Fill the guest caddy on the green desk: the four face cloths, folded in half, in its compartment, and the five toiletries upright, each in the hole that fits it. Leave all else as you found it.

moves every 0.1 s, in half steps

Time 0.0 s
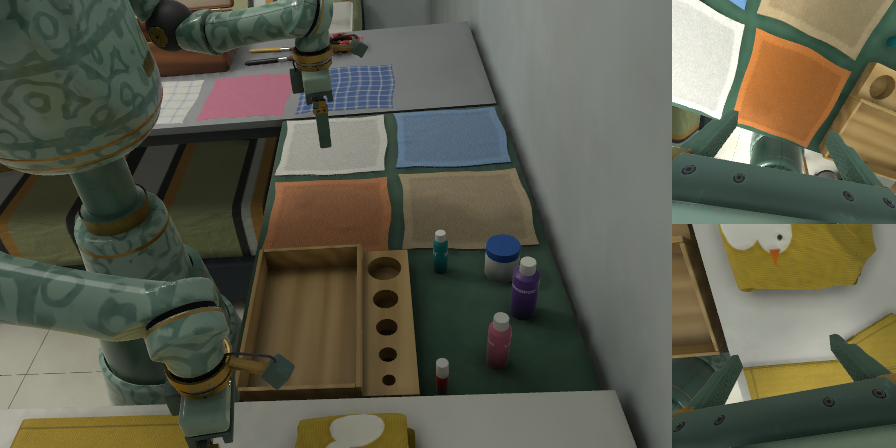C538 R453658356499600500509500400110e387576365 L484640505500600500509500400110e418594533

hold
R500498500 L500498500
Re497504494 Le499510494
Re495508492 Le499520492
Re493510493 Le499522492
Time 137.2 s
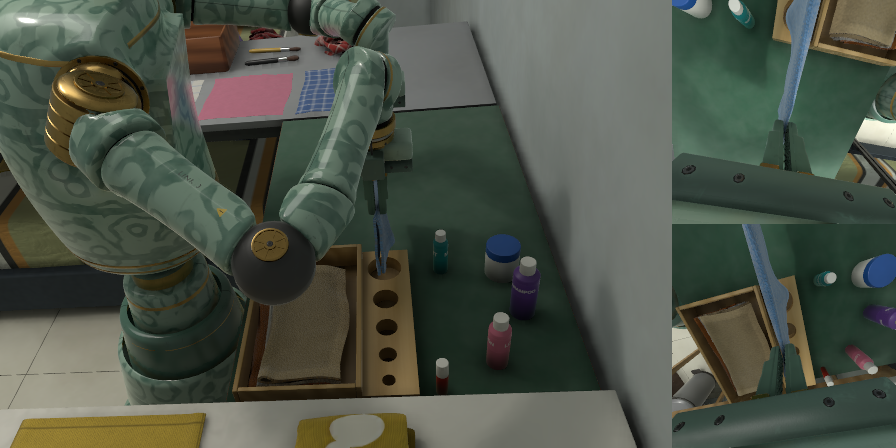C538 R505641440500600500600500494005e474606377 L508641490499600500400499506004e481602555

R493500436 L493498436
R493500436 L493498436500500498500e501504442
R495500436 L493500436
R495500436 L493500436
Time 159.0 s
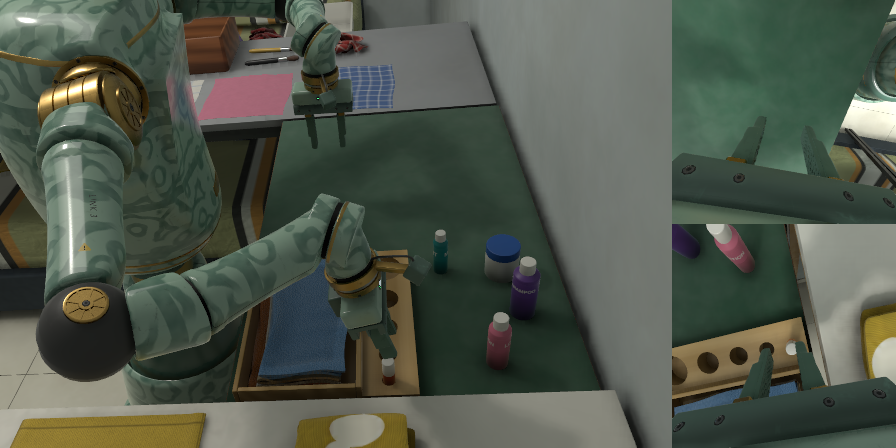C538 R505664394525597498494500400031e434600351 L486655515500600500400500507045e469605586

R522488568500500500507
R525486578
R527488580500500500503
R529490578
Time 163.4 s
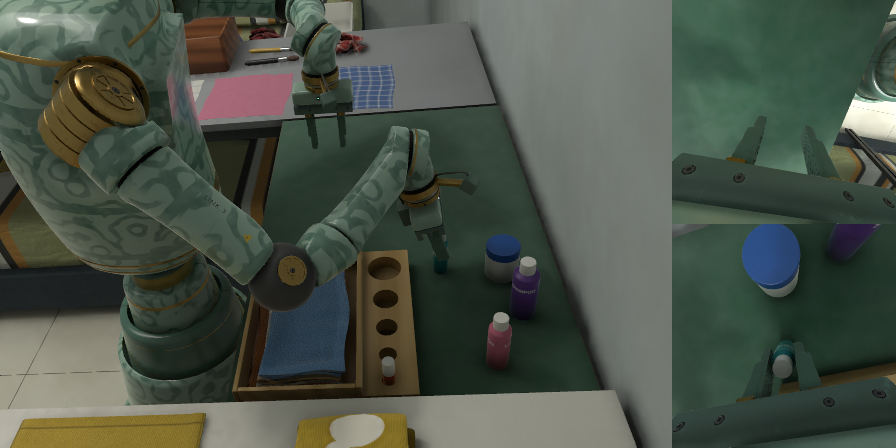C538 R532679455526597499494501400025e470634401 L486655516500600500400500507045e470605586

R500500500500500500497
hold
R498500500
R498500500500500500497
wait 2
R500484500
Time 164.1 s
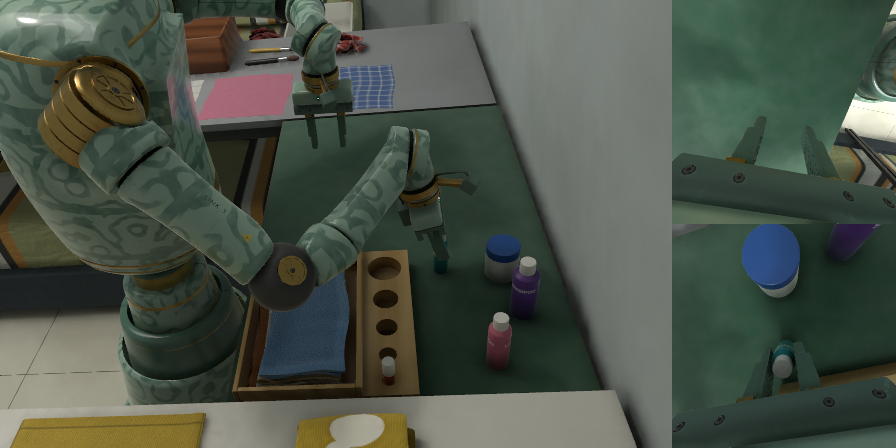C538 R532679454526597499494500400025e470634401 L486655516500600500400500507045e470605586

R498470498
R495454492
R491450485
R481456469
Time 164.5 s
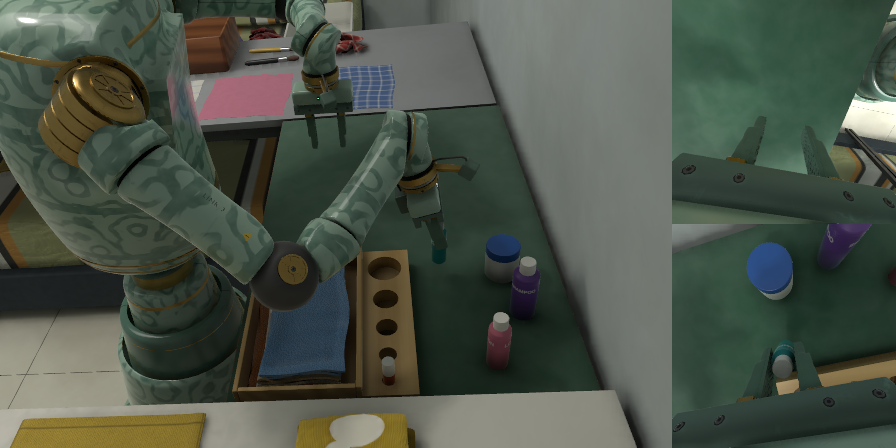C538 R531671453526597499494500400025e472632399 L486655516500600500400500507045e470605586

R474468454
R469482446
R469492444
R467498447
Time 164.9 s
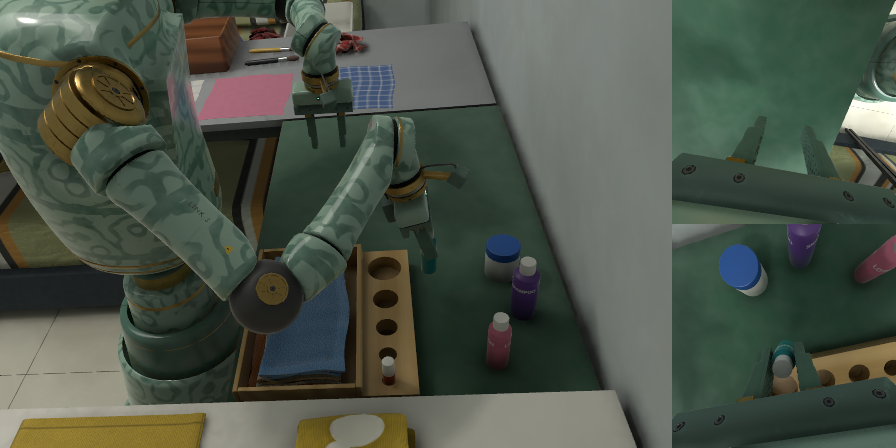C538 R525666442526597499494501400025e467629388 L486655516500600500400500507045e469605586

R465498445
R465498443
R465498443
R467498443
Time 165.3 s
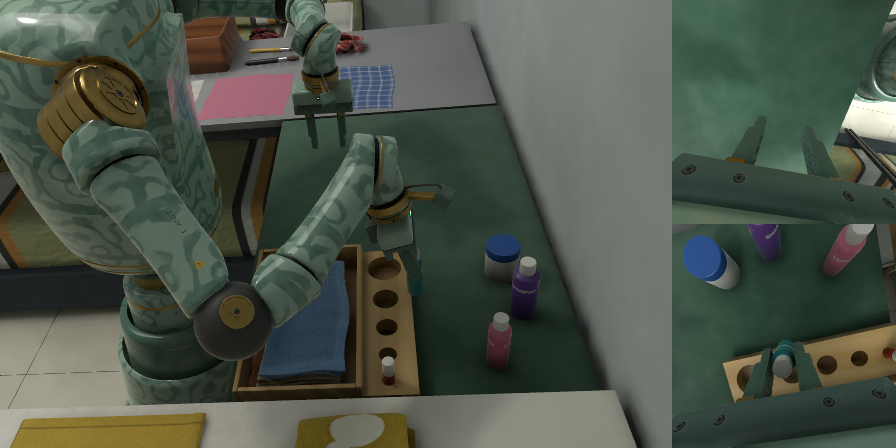C538 R517666429526597499494501400025e459626376 L486655516500600500400500507045e469605586

R467498441
R467500441e452480454
R469500440
R471502440
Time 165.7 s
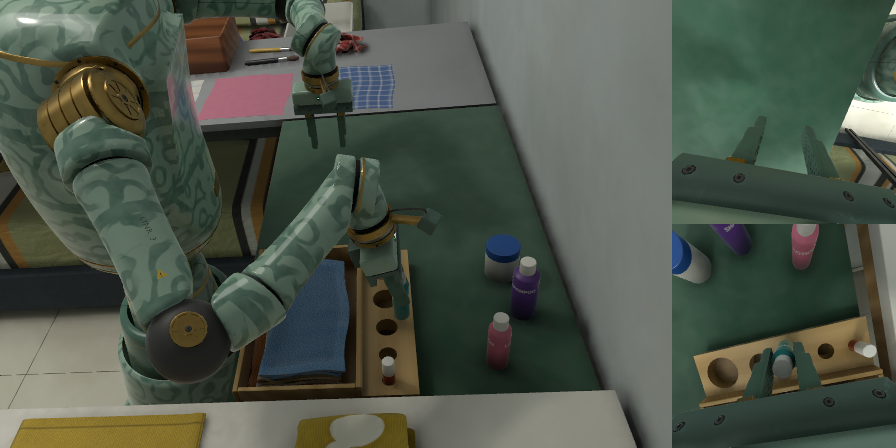C538 R511666416526597499494501400025e448621365 L486655516500600500400500507045e470605586

R471504440
R471506444
R476508448498500500500
R481514461
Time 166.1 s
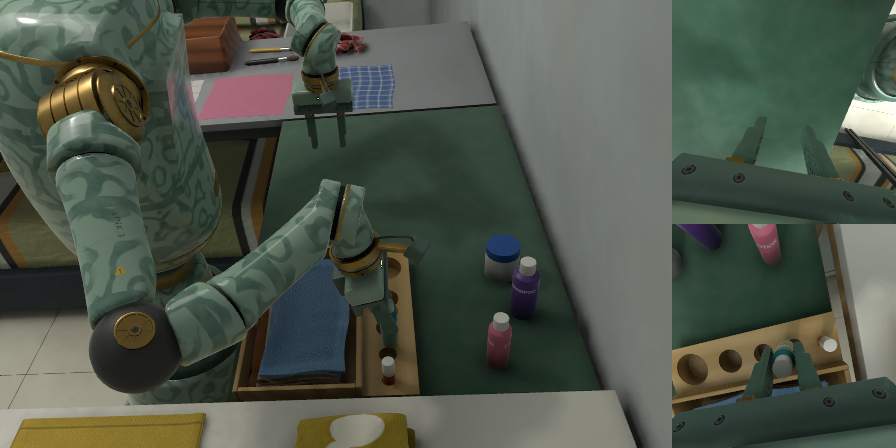C538 R505668404526597498494500400025e439612357 L486655516500600500400500507045e470605586

R488520475
R493514489
R498504496
hold
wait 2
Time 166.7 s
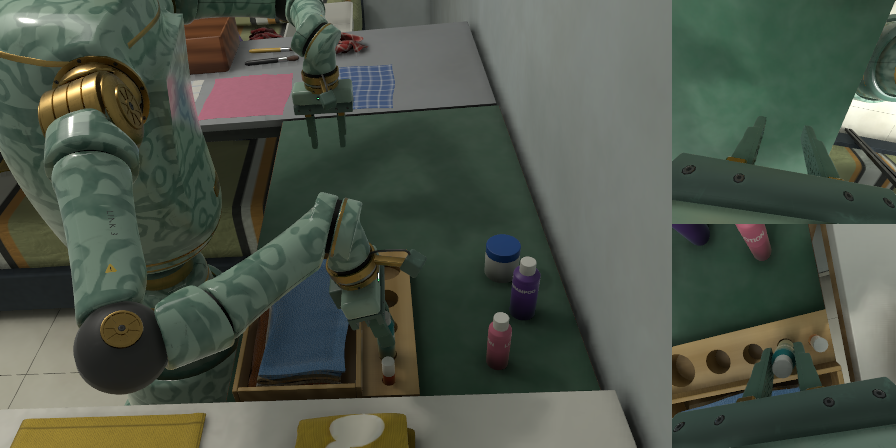C538 R504670402526597498494500400025e436610355 L486655516500600500400500507045e470605586

R500502502
hold
R500504500
R498504500
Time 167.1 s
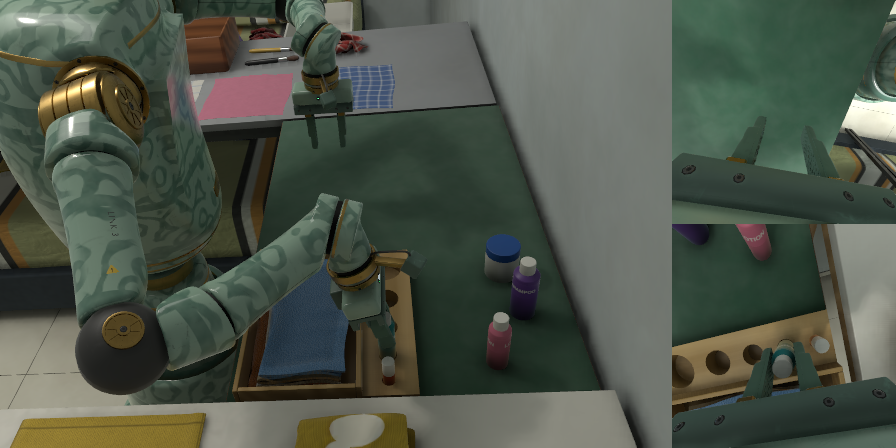C538 R504671402526597498494500400025e436611355 L486655516500600500400500507045e470605586

R498506500
R500506500
R500506500
hold
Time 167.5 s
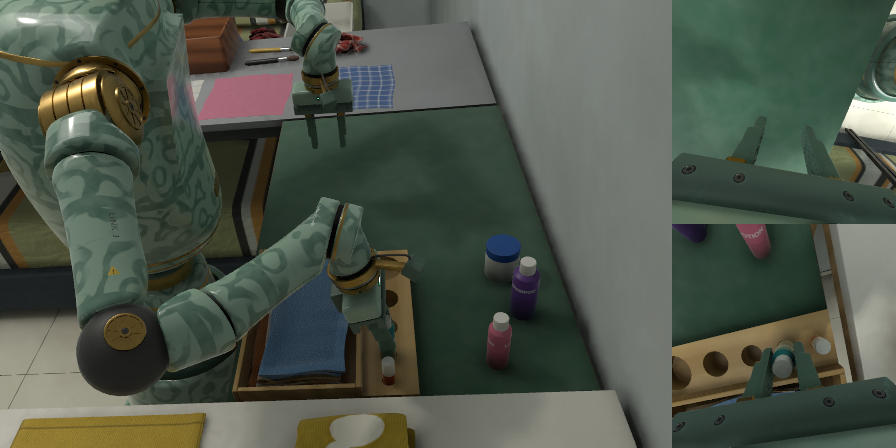C538 R504672402526597498494500400025e436612355 L486655516500600500400500507045e470605586

hold
hold
R498504500
R498510500
R500512500
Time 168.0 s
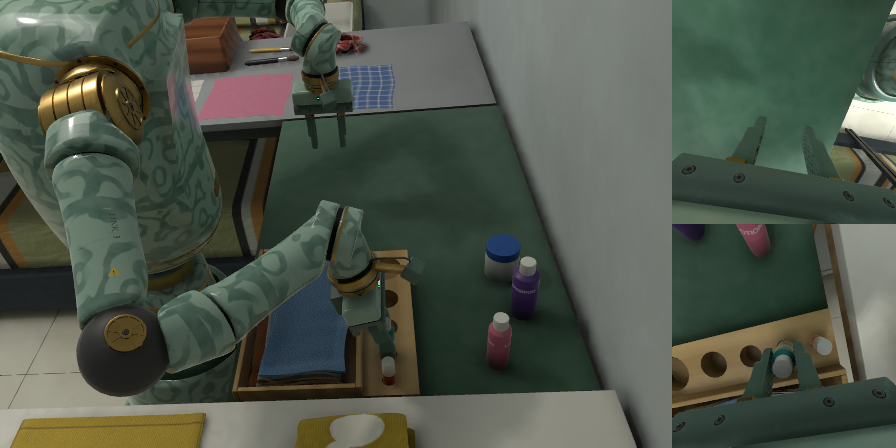C538 R504674402526597498494500400025e436612356 L486655516500600500400500507045e470605586

R500512500
R498510500
R498510500
R500508500
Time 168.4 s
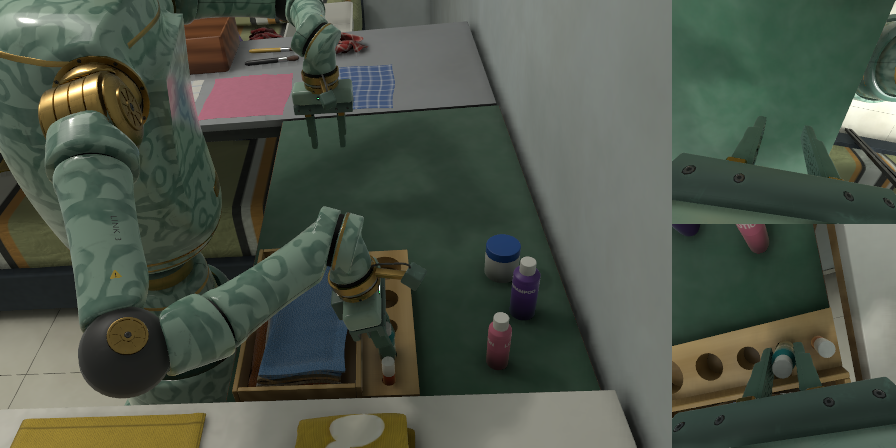C538 R504676402526597498494500400025e436613356 L486655516500600500400500507045e470605586

R500506500
hold
hold
R500500500500500500510
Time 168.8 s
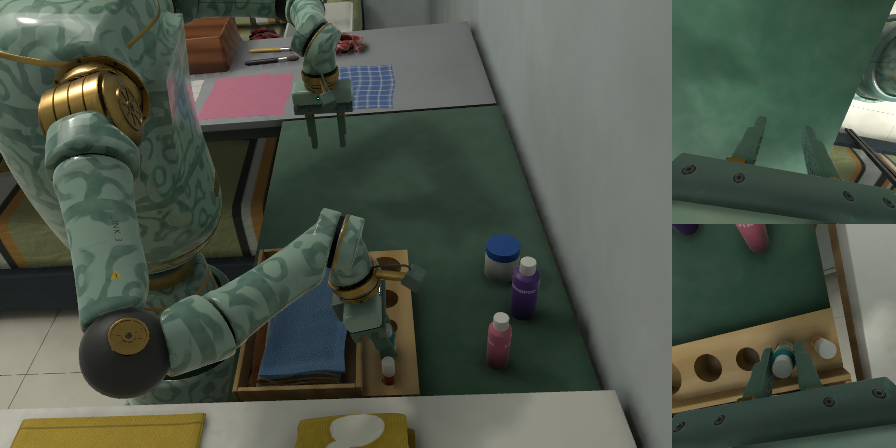C538 R504677402526597498494500400026e436614356 L486655516500600500400500507045e470605586

hold
hold
hold
hold
R498492500
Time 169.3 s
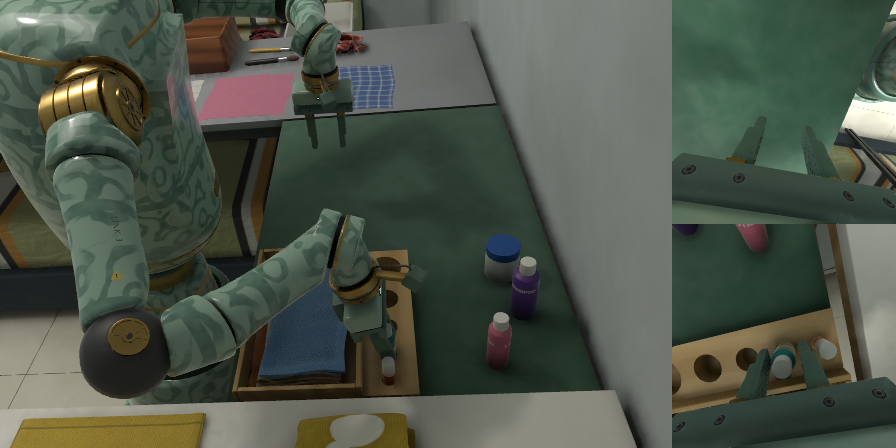C538 R504677402526597498494500400035e436614356 L486655516500600500400500507045e470605586

R498482500
R500468500
R500456500
R498444500
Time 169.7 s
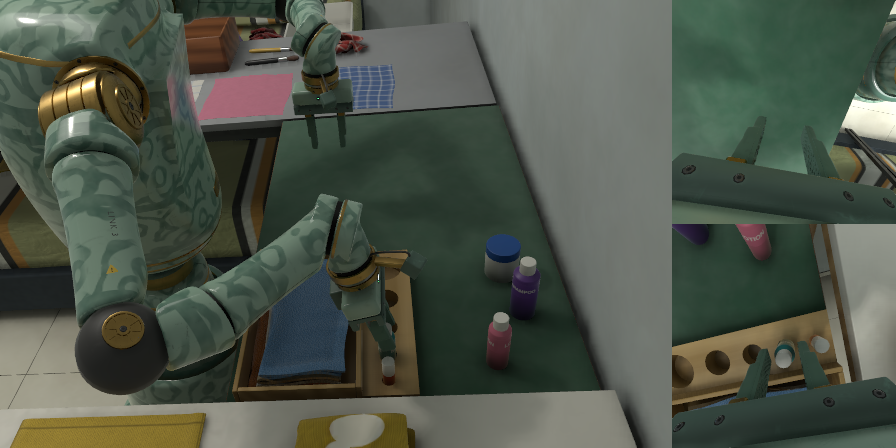C538 R504669402526597498494500400035e436611355 L486655516500600500400500507045e470605586

R498438500
R498460500
R500484500
R500498500
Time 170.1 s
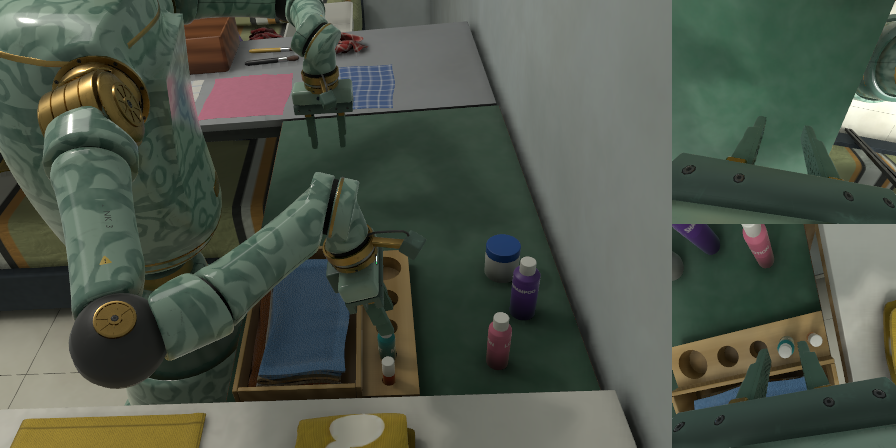C538 R504662402526597498494500400035e437606354 L486655516500600500400500507045e470605586

hold
R502500500500500500505
R518496498
R538492499500500500512
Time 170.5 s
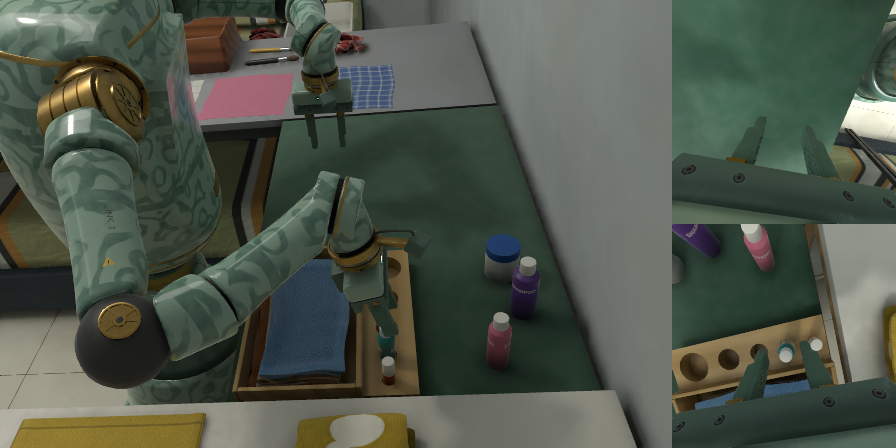C538 R506662402526597498494500400040e438607354 L486655516500600500400500507045e470605586

R562490499
R580490497
R590494496
R590498498
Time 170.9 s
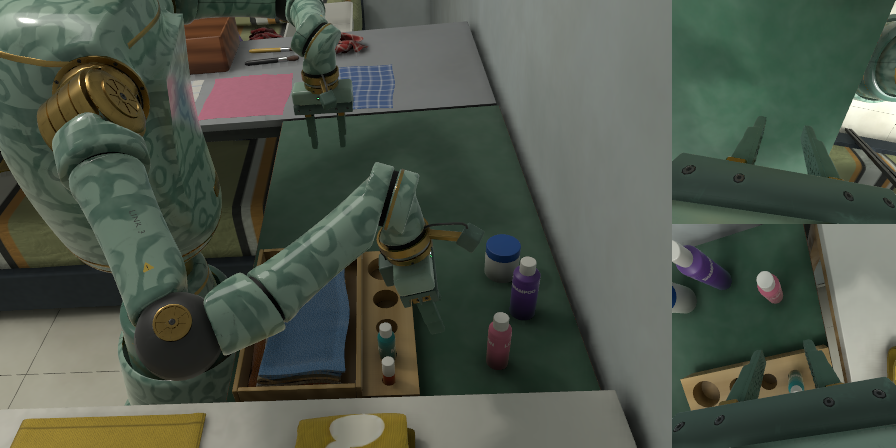C538 R524661402525597499494500400048e448615362 L486655516500600500400500507045e470605586

R590504498
R586506499500500498500
R572508498
R552508498
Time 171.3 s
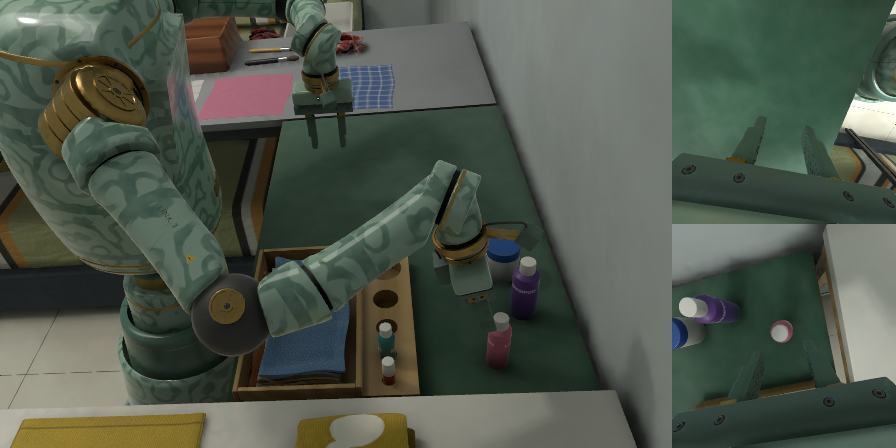C538 R541662402525597499494500400048e460620372 L486655516500600500400500507045e470605586

R528504500
hold
hold
hold
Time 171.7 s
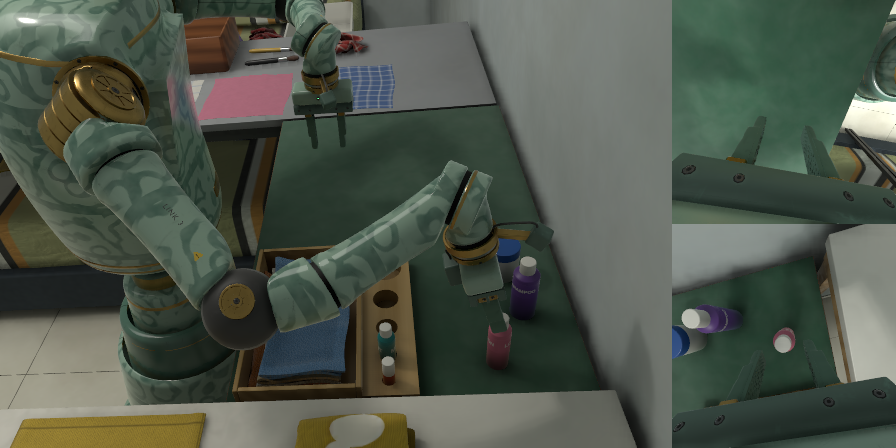C538 R543663402526597499494500400048e463620374 L486655516500600500400500507045e470605586

R502506498
R506512498
R508520499e501514514
R508526499
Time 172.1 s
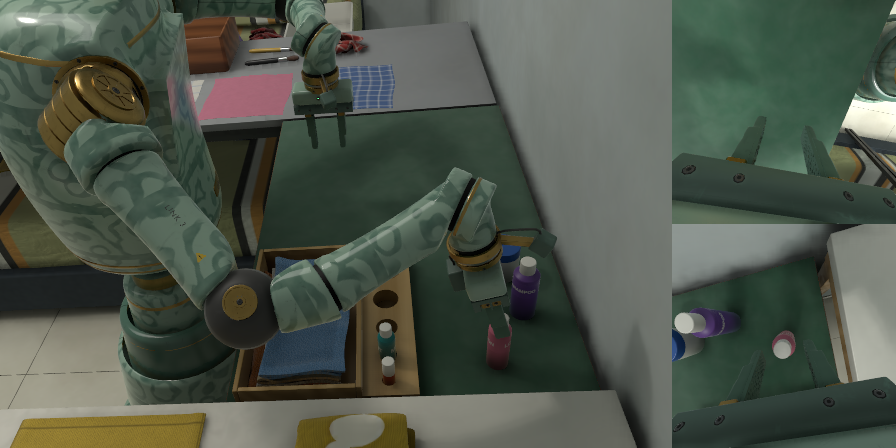C538 R544665401526597499494500400048e463622376 L486655516500600500400500507045e469605586

R508532499
R506532498
R504530500
R502530500
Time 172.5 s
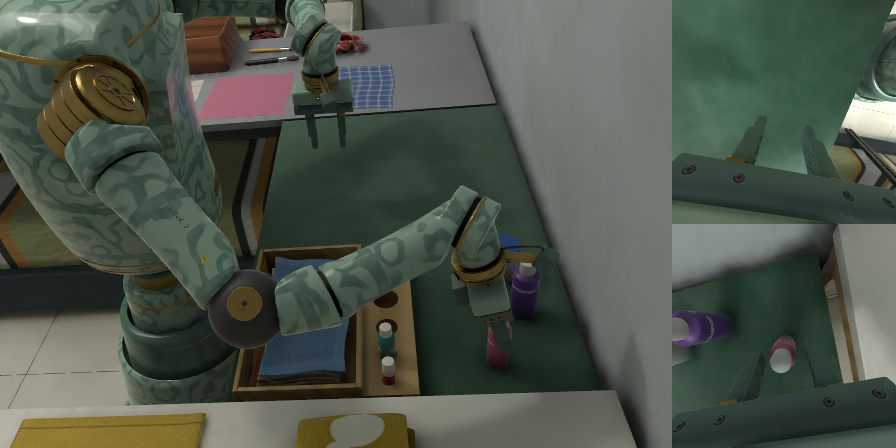C538 R546672401526597499494500400048e463624378 L486655516500600500400500507045e469605586

R500524500
R500518500
hold
hold
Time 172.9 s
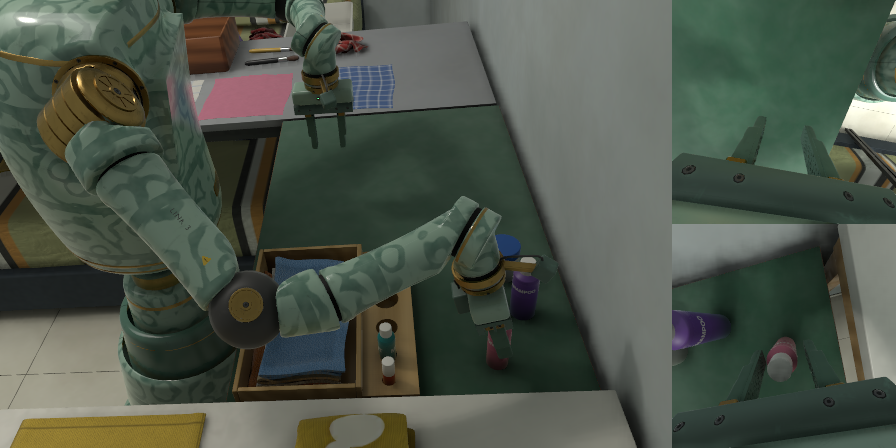C538 R546676401526597499494500400048e463626379 L486655516500600500400500507045e469605586

hold
R498500500500500500497
hold
R500498500500500500497
R500498500
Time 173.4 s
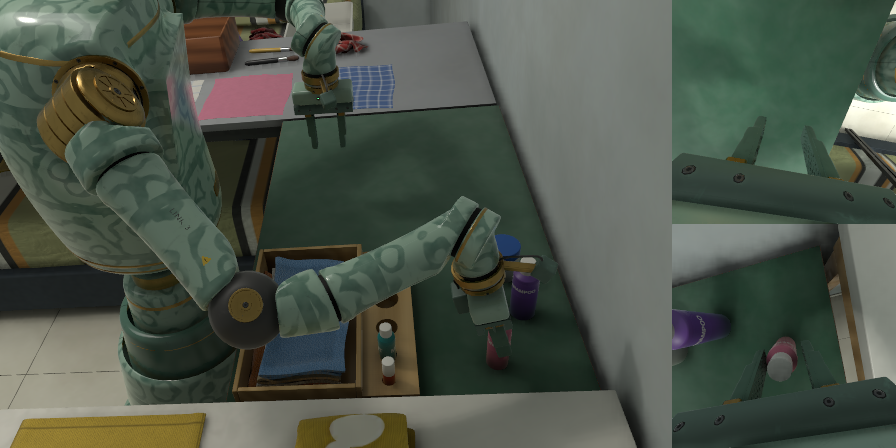C538 R546676401526597499494500400043e463626379 L486655516500600500400500507045e469605586

R500498500500500500497
hold
R498498500500500500497
R498500500
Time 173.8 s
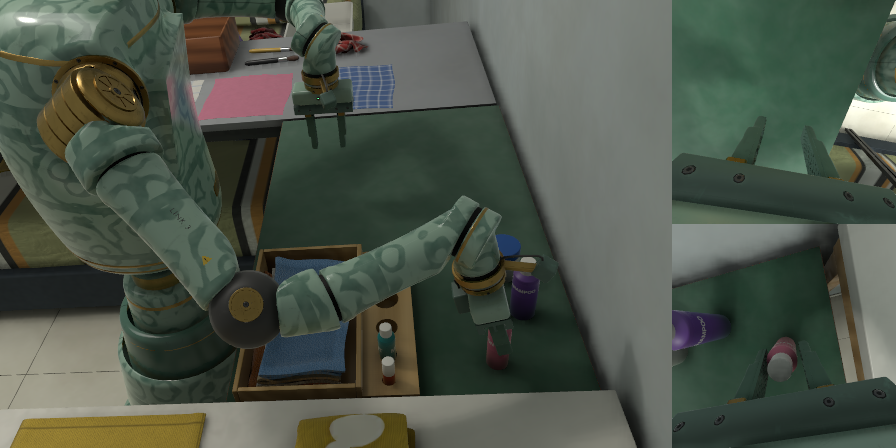C538 R546676401526597499494500400037e463626379 L486655516500600500400500507045e469605586

R500500500500500500497
hold
R500498500500500500497
hold
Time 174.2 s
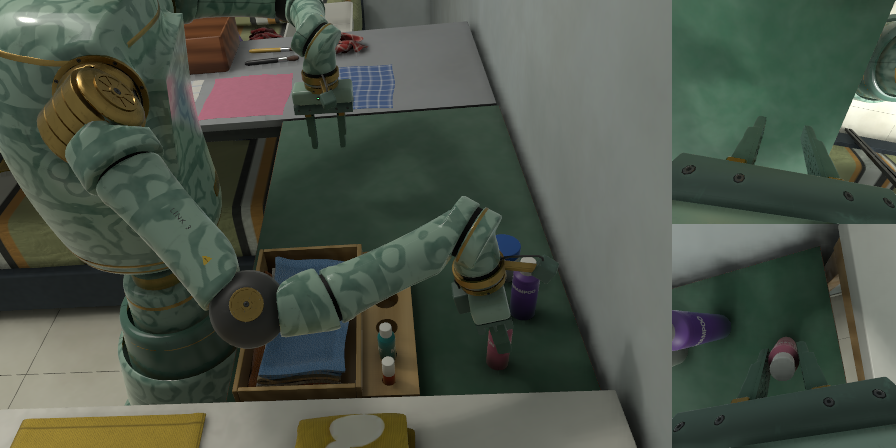C538 R546676401526597499494500400032e463626379 L486655516500600500400500507045e469605586

R498498500500500498497
hold
hold
hold
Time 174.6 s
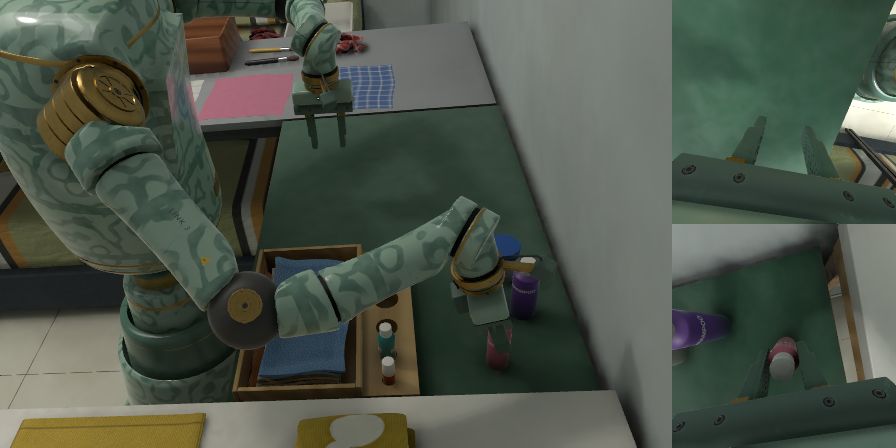C538 R546676401526596499494500400032e463626379 L486655516500600500400500507045e469605586

R500484500
R500468500500500502497
R494456502
R483456507
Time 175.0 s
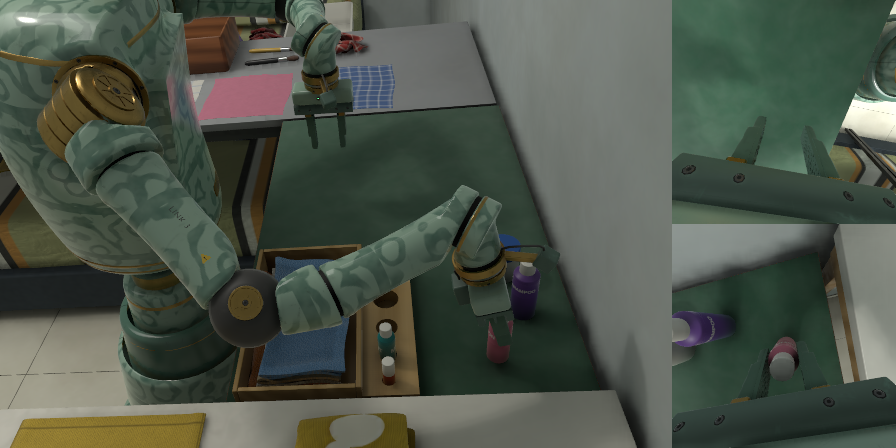C538 R546672401526597499494500400032e463624378 L486655516500600500400500507045e469605586

R465460517
R452468526
R444480531
R445490533
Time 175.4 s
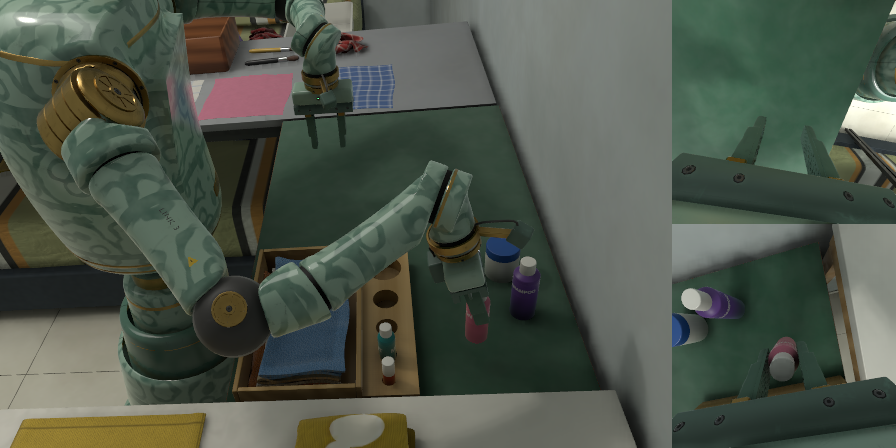C538 R538664405526597498494500400032e459622373 L486655516500600500400500507045e469605586

R445496533
R442496531
R440496527
R440498523
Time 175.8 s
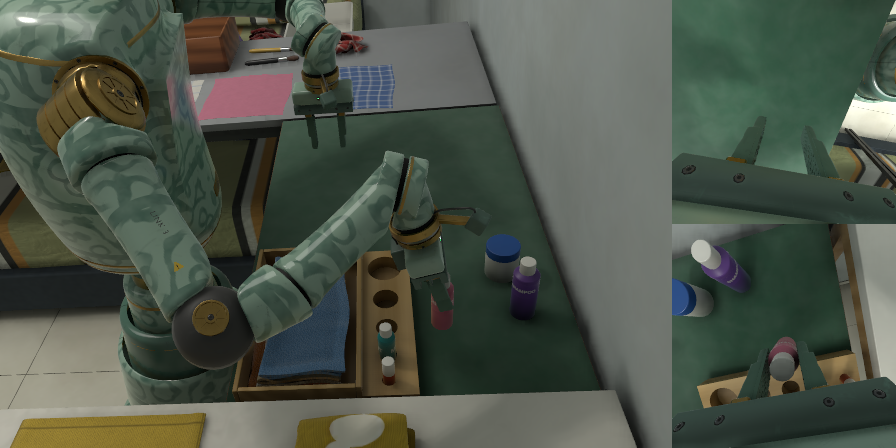C538 R525663413526597499494500400032e454621369 L486655516500600500400500507045e469605586

R437502517
R435504513
R437506509
R442508507
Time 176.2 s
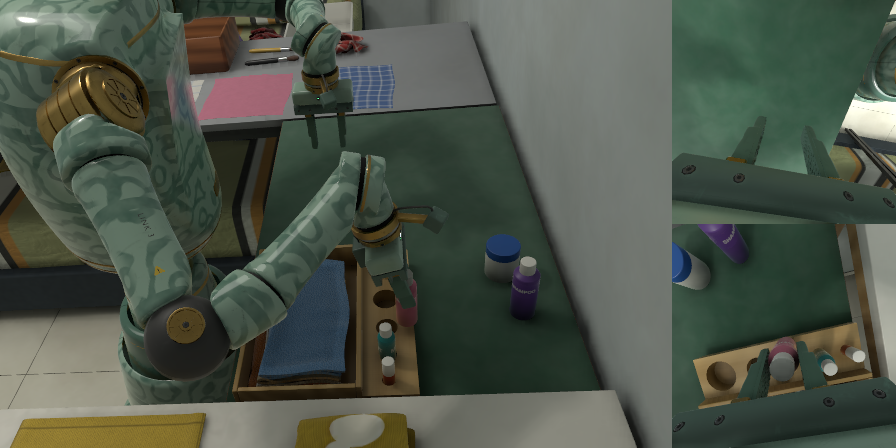C538 R512664415526597499494500400032e448619364 L486655516500600500400500507045e469605586

R456514504e475502488
R472520500
R488514501
R496504500
